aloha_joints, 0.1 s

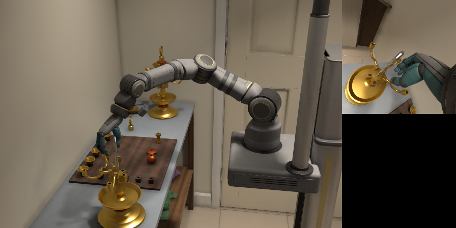R joints 15 62 81 75 -66 54 19, 542 309 239, -8 7 -99, 75 66 -2, 17, tips 12 24 105, 17 54 105, 3 54 105. Torso joints 491. Base. Camera 146 1336 857, 17 -89 -42, -98 -18 -2
[0.267, 1.078, 1.417, 1.303, -1.152, 0.935, 0.335, 0.21, 0.012, 0.024, 0.105, 0.017, 0.054, 0.105, 0.003, 0.054, 0.105, 0.491, 0.000, 0.000, 0.000]

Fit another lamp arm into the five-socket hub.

[0.324, 1.040, 1.410, 1.268, -1.123, 0.957, 0.387, 0.26, 0.012, 0.022, 0.105, 0.017, 0.056, 0.105, 0.003, 0.056, 0.105, 0.490, 0.000, 0.000, 0.000]
